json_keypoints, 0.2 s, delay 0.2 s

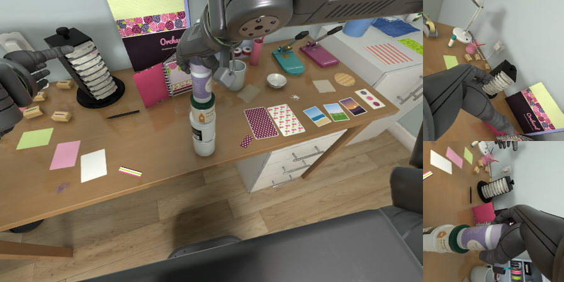R 447 -65 302, 33 -23 -92, 61 79 2, 47, tips 12 11 105, 18 72 105, 3 69 106, -11 65 103, -23 69 92. L 504 213 340, 86 -46 -24, -37 -86 34, 81, tips 13 10 103, 18 -89 104, 3 -89 105, -11 -90 102, -24 -88 86. Camera 122 -14 537, 54 -12 -83, -21 -98 0
{"right": {"points": [408.0, -36.9, 411.9, 426.8, -91.2, 301.3, 468.1, -37.9, 302.7], "thumb": [11.9, 10.8, 104.6], "index": [17.9, 72.3, 105.5], "middle": [3.0, 69.3, 105.7], "ring": [-10.8, 65.4, 102.7], "little": [-23.0, 68.6, 92.3]}, "left": {"points": [401.1, 268.0, 368.0, 485.1, 169.3, 356.6, 522.5, 256.3, 322.7], "thumb": [12.6, 10.3, 103.3], "index": [17.8, -89.0, 104.3], "middle": [3.3, -89.5, 105.3], "ring": [-10.6, -90.1, 102.1], "little": [-23.6, -87.9, 85.7]}}

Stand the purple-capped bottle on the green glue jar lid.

{"right": {"points": [408.4, -36.2, 430.5, 417.0, -103.6, 319.6, 478.5, -24.1, 321.6], "thumb": [12.8, -7.2, 104.6], "index": [18.0, 86.5, 104.5], "middle": [3.0, 86.3, 105.7], "ring": [-10.8, 86.6, 102.1], "little": [-24.0, 86.1, 87.2]}, "left": {"points": [401.1, 267.9, 367.9, 485.1, 169.2, 356.5, 522.6, 256.2, 322.7]}}
